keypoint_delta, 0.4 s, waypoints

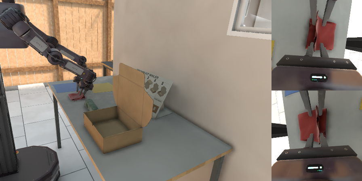R -420 620 1525, -44 88 19, 81 29 51, 22. L -464 620 1598, -2 88 -47, -81 -29 -51, 22. Base. Camera 1461, 2 34 94, 100 -6 0

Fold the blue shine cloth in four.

R499500500502500500502500500 L498500499500500502500500502 B500500500
